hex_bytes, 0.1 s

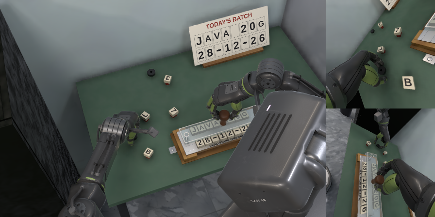R 134 1013 697, 1 100 2, -98 0 18, 27, tips 15 24 124, 24 65 125, 6 67 125, -10 43 56, -22 41 51. L -152 1113 695, -1 100 1, -10 1 -99, 36, tips 15 -21 125, 24 -72 125, 6 -72 126, -9 -40 66, -21 -39 60. Base. Camera 1130, -4 81 58, 100 5 0

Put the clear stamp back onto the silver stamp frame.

8017FF808800800800DF780080080080080080080080080080080080080080080080280280C800800800B728017E580080081E800800824800800800800800800800800800800
